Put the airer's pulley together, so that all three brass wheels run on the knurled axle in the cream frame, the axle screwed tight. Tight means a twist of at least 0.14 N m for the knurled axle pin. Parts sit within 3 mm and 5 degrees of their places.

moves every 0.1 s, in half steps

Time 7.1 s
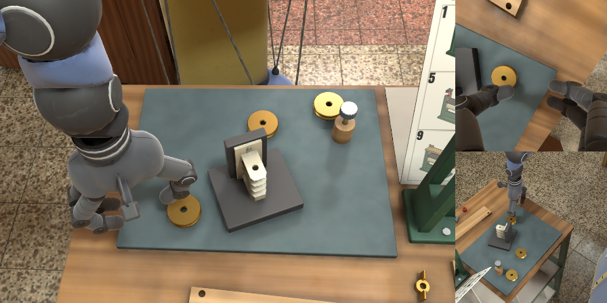C559 R465646314500600500405500470055t500460664i515538665m485538665e366525338

R521494505498534499500
R525492506497548500500
R525490506497558500500e514498490
R524488505498562499500e512496494
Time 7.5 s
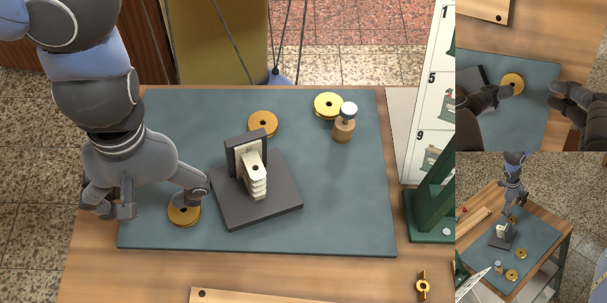C559 R470645314500600499400500502055t500460664i515538665m485538665e370525336

R524488505498564499500e513500492
R524488505498566499500e513502492
R524488505500564500500e511502491
R524488505501560498500e514504490
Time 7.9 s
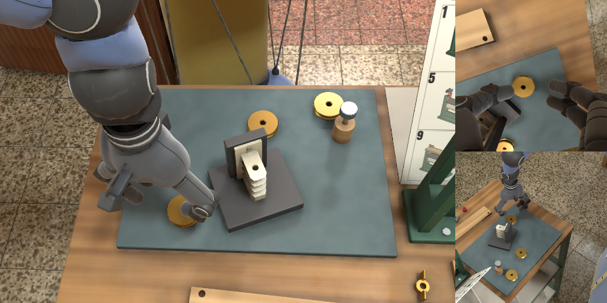C559 R474643315500600498413501549055t500460664i515538665m485538665e374524334

R524494505503554500500e515504489
R521500505502546501500
R517504504500532500500
R510508503500520500500
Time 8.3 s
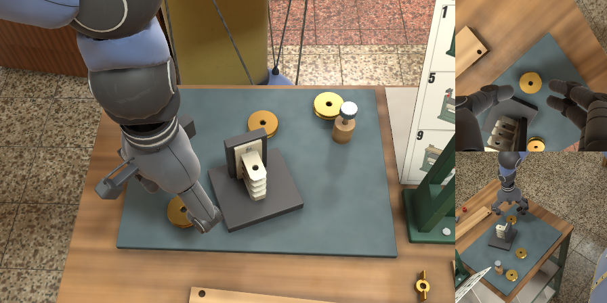C559 R479644315500600500434500575055t500460664i515538665m485538665e377524332

R503506502500512500500
hold
hold
R502518504
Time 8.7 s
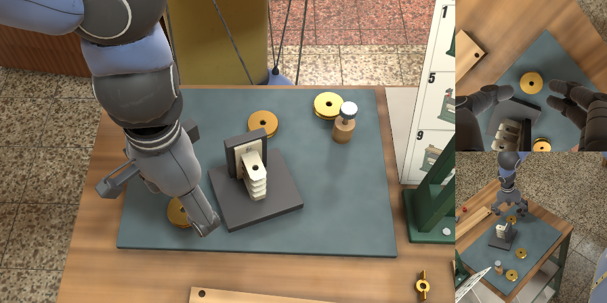C559 R479645315500600500438500578055t500460664i515538665m485538665e378525331

R502540504
R500546503
R502536501e499524492
R502526501e499514494
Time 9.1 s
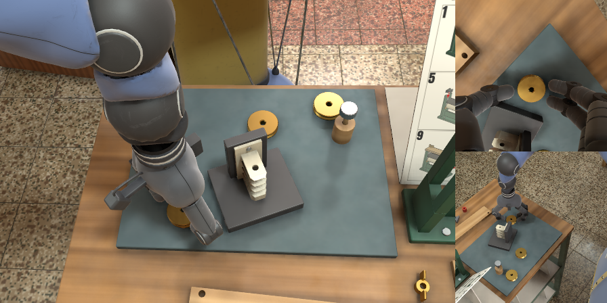C559 R479654315500600500438500578055t500460664i515538665m485538665e379530329

R500518503
hold
hold
R499508504t500503498i500496495m500496495
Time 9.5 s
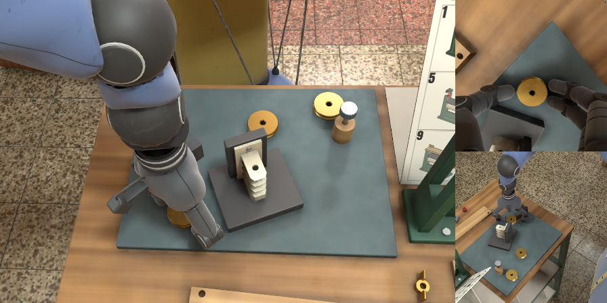C559 R479656315500600499438500578055t500461663i515538665m485537665e379531328

R500512503t500506495
Ri500496496m500496496
Rt500504498i500501500m500501500
hold
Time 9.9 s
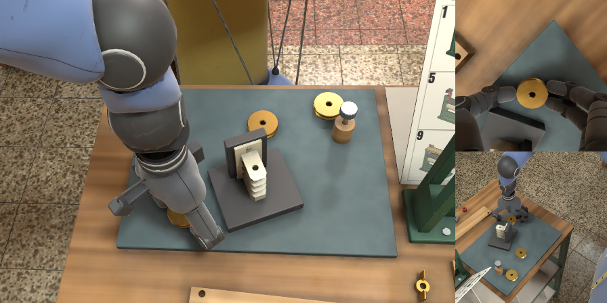C559 R479657315500600499438501578046t500465658i515533660m485534660e379532328

R501502506t500499504i500498500m500498500
Rt500503502i500495498m500495498
Rt500507500i500492497m500492497
Rt500509499m500492497
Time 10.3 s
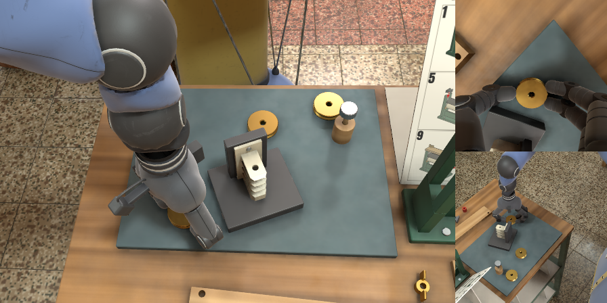C559 R479657315500600499438501578045t500465660i515531660m485532660e379532328

Rt500509498i500493498m500492498
Rt500510496
hold
hold
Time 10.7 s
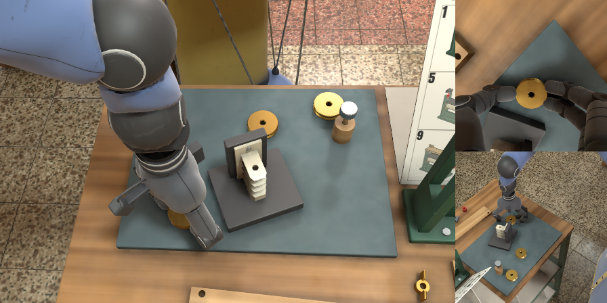C559 R479657315500600499438501578043t500466659i515530659m485531660e379532328

R499484504502496501500t500509496
R503468502502492501500
R519452491500476500500
R532448479500458500500e527468500
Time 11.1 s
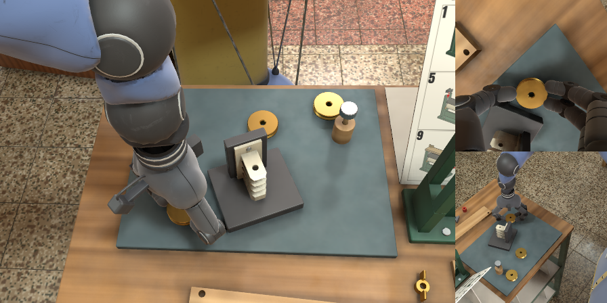C559 R480652314500600500431501573043t500466659i515530660m485531660e380529329

R544456472502446501500e542468493
R550468472502442501500e548476488
R552476475500442500500e546482486
R551480480498442499500e545482488
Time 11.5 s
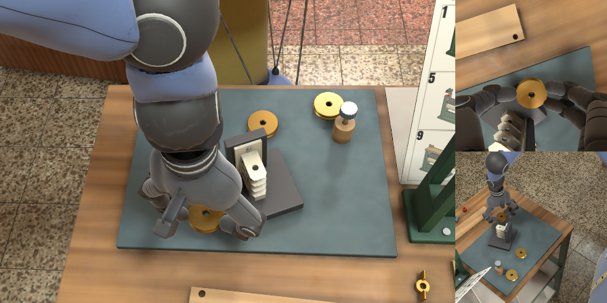C559 R490645308500600500408499539043t500466659i515530660m485531660e390523327

R552484485498440499500e548484488
R555488492500440500500e551486487
R559492500500442500500e554488487
R557496506500448500500e553492488
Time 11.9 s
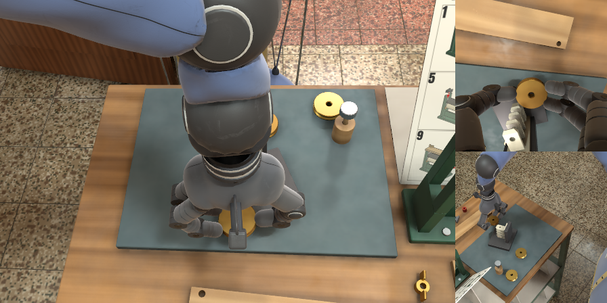C559 R502643306499600500400499496043t500466659i515530660m485531660e402519324

R551504512501456498500e545498488
R542512517501464498500
R526518516498478499500
R512518511498490499500
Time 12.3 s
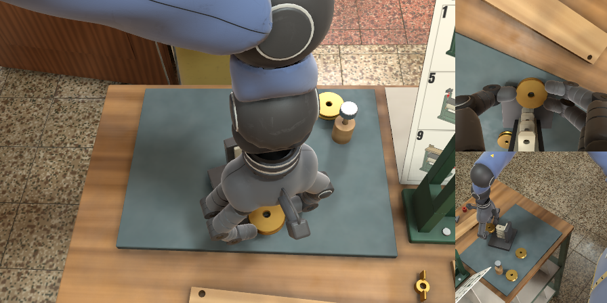C559 R510646308499600500405500470043t500466659i515530660m485531660e411518322

R505510506
hold
hold
hold
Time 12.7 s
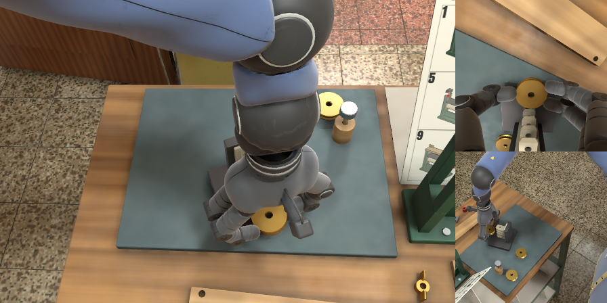C559 R511648309500600500405500468043t500466659i515530660m485531660e412519321

R499496512
R496498519500502500500
R494498525
R493496527
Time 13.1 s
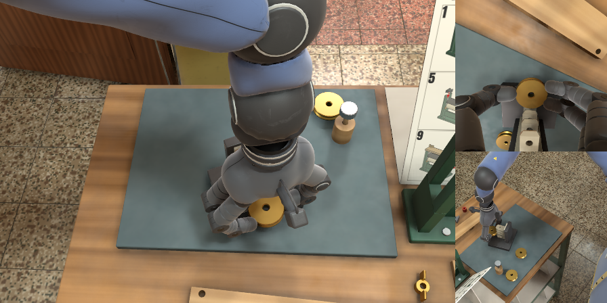C559 R510648312500600500405500469043t500466659i515530660m485531660e410520321

R492496531
R491496533
R491496533
R492496531e490498503
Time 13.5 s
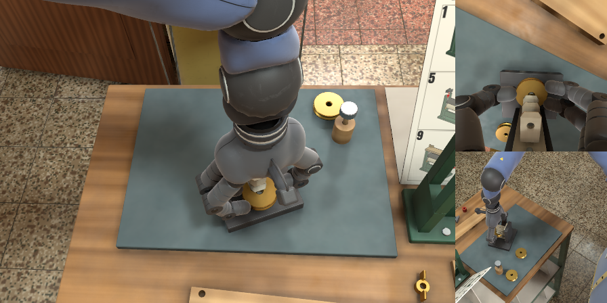C559 R508648318500600500405500469043t500466659i515530660m485531660e408519322

R493496527e495498504
R495496521e493500503
R498496513
hold
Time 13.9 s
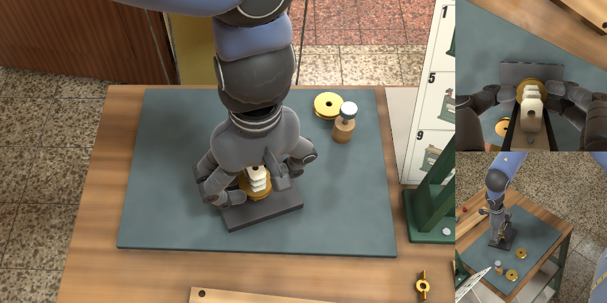C559 R507648322500600500405500469043t500466659i515530660m485531660e407519323

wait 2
R502498501t500505498i500497500m500496499
Rt500499500i500499500m500499500
Rt500499500i500501500m500501500
Rt500498500i500503500m500503500
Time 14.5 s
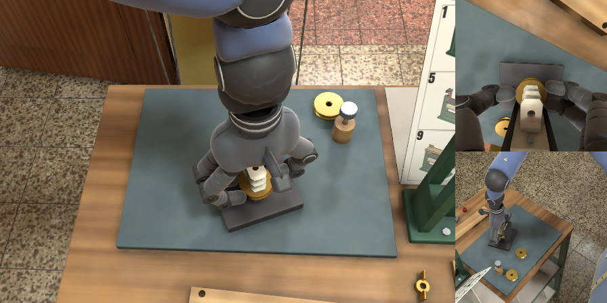C559 R507648322500600500405500469045t500464659i515531660m485532660e407519322

Rt500497502i500504501m500504502
Rt500496504i500506505m500505505
Rt500497504m500504505
Rt500500502
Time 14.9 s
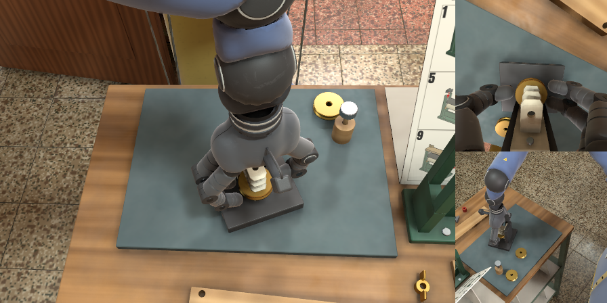C559 R507648322500600500405500469055t500460662i515537664m485537665e407519322

hold
hold
R500488503
R500474503t500499501
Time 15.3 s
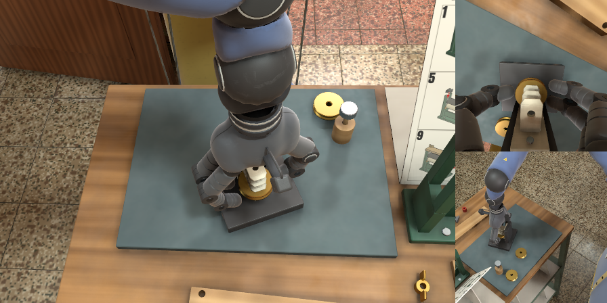C559 R507648322500600500405500469055t500461663i515538665m485538665e407518323

R499452502
R493430500
R483412503e467454533
R477404508e458450539
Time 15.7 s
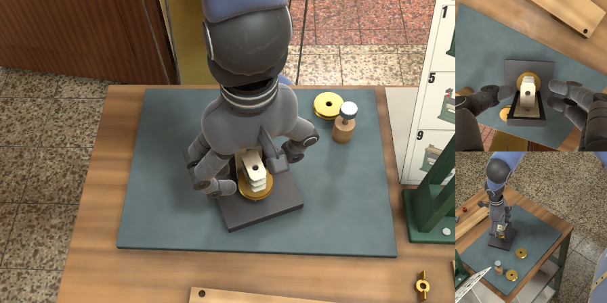C559 R505634322500600500405500469056t500460664i515538665m485538665e402511327

R477408528e461454538
R479424554e468462534
R490456576496500499500e473476525
R503500588486498492500e486494510
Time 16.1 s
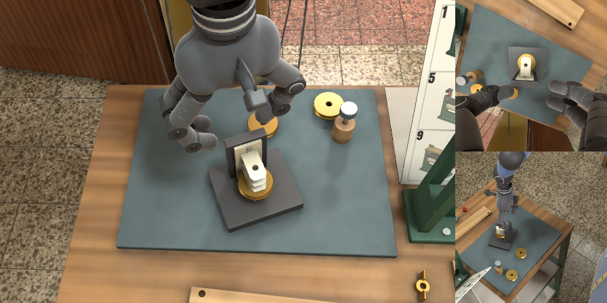C559 R500619332501600498405501469056t500460664i515538665m485538665e395502335

R517536586481494489500e506508492
R526558577483492490500e533518477
R531572564493490495500e554530465
R532574548510492507500
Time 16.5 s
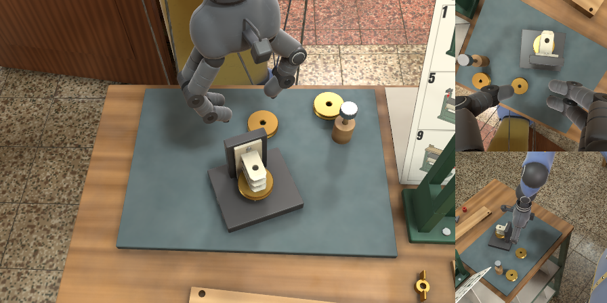C559 R505630348507599487407502464056t500460664i515538665m485538665e403504331

R530570534519494511500
R525562523519496511500
R515548513513496506500
R509534509506498502500
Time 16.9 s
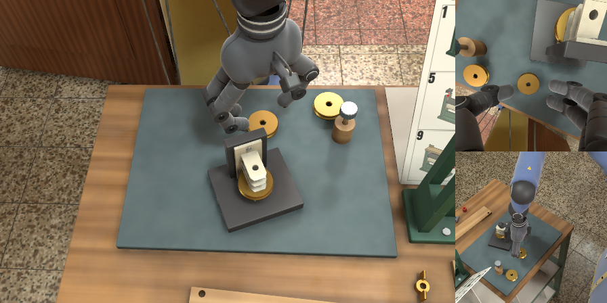C559 R510644353500600499408500461056t500460664i515538665m485538665e416513323

R505518506e503514492
R502506504500500500500
hold
hold
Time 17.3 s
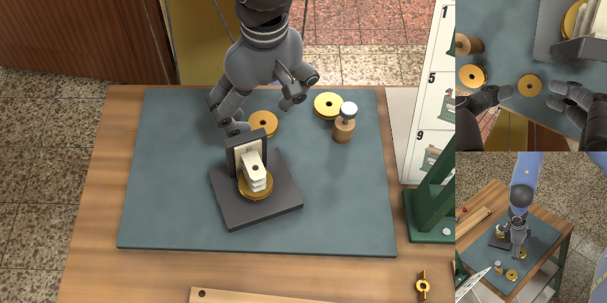C559 R510647353500600500408500460056t500460664i515538665m485538666e418514322

R503504507
R505510513
R505516511
R504518505
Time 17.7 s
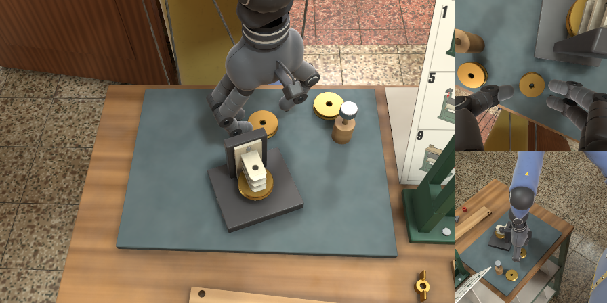C559 R511649354500600500408500461056t500460664i515538665m485538665e420516321

R500524503
R500530503
R500528503
R500518503
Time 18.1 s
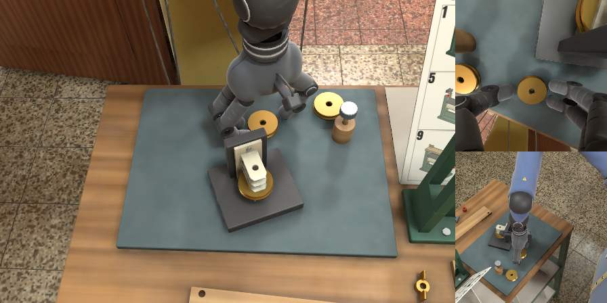C559 R511655354500600500408500461056t500460664i515538665m485538666e422520319

R502508504
hold
hold
R500508503t500505495i500495495m500495494
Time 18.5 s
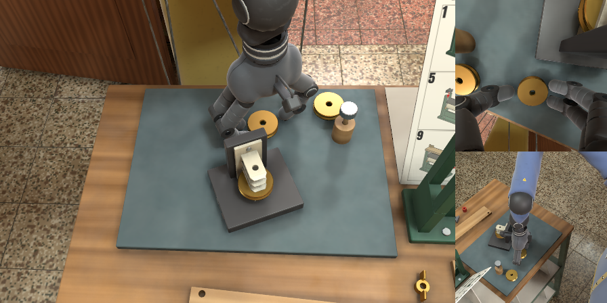C559 R511656354501600500408501460055t500461663i515538665m485538665e421521319

R500512503m500495495
Ri500495496m500495496
Ri500502501m500501500
Ri500502502m500502501
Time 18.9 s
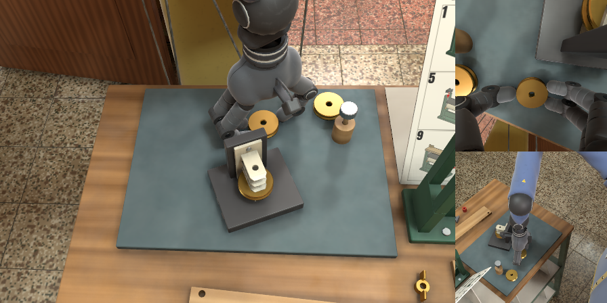C559 R511657354500600500408500461046t500465658i515534660m485533660e422522318

Rt500499504i500498499m500498499
Rt500503503i500495499m500495499
Rt500507500i500492497m500492497
R499502502t500508499i500492497m500492497
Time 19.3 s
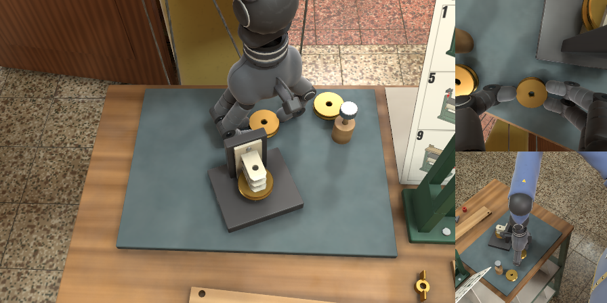C559 R511657355501600500408501460044t500466660i515531659m485531659e422522318

Rt500509497i500490497m500490497
Rt500510495m500491498
Ri500491498
hold
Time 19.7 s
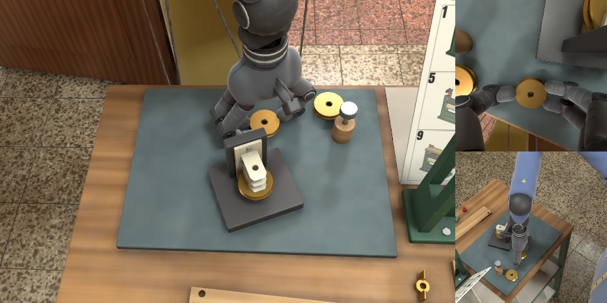C559 R511657355501600500408501460042t500465659i515530659m485530659e422522318

R499496502i500492498m500492498
R499482502
R499464502e488474514
R498436499500502500500e473452525
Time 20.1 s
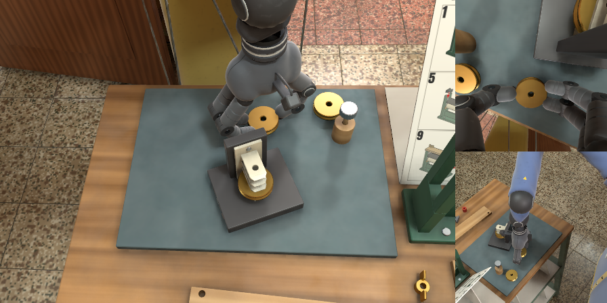C559 R510653354500600500408500461043t500465659i515530660m485530660e421520319

R498412496500504500500
R496400485500504500500
R494398474502504501500
R497402459502506501500e453452538
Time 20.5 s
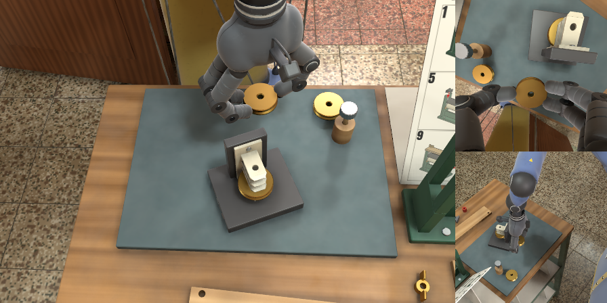C559 R509632350501600500407501463043t500465659i515530660m485530660e412508327

R501410447500506500500e460456535
R503422434499506502500e469468527
R504438419500506503500e478484517
R506468409e493500503
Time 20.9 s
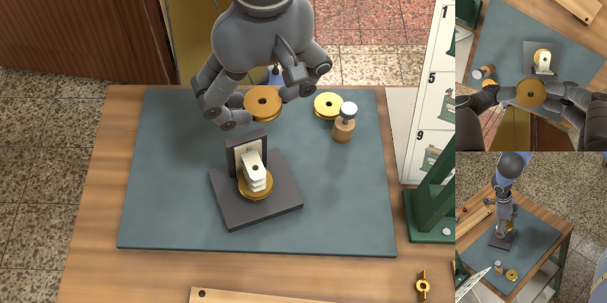C559 R509618334500600501405500467043t500465659i515530660m485530660e405500333

R508496405499502502500e504512491
R509530411e512526479
R507554421e514540473
R504574439e515548469
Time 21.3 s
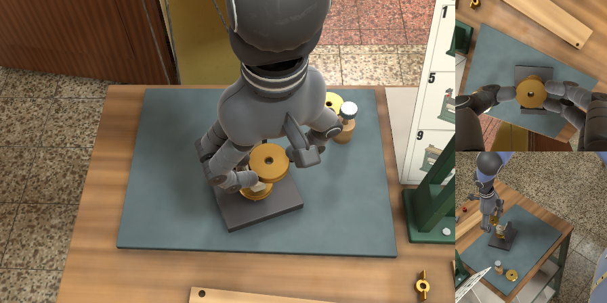C559 R511626315500600501405500468042t500465659i515530660m485530660e408505329

R503580458e512550469
R502574477e510548473
R501564488e506542477
R501546498e504532483
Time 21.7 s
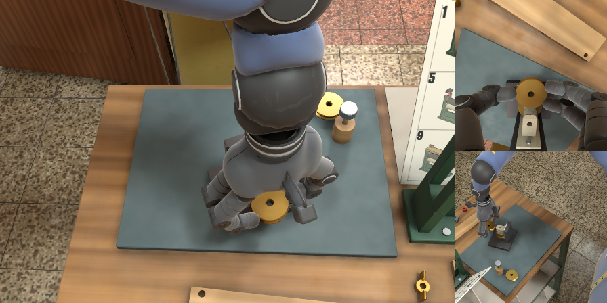C559 R511641310499600501405500468043t500465659i515530660m485530660e411514324

R500530503e500522490
R502512504e496512495
Re495508497
hold
R500498503
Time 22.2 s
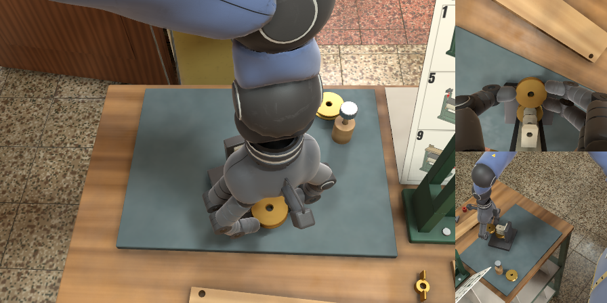C559 R511644310500600500405500468042t500465659i515530660m485530660e411516322

Rt500511495
R499496509500502500500
R495494514
R493494520
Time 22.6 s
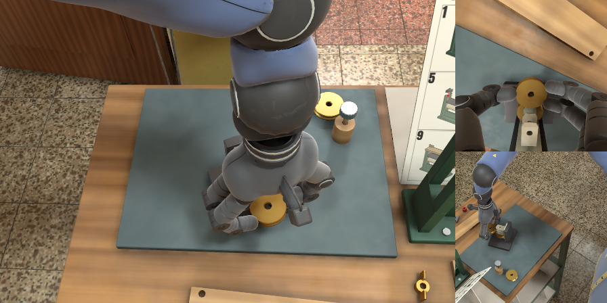C559 R510644311500600500405500469042t500466658i515531660m485530660e410516323

R494496525
R492496531
R491496533e483500503
R491500533e486500502
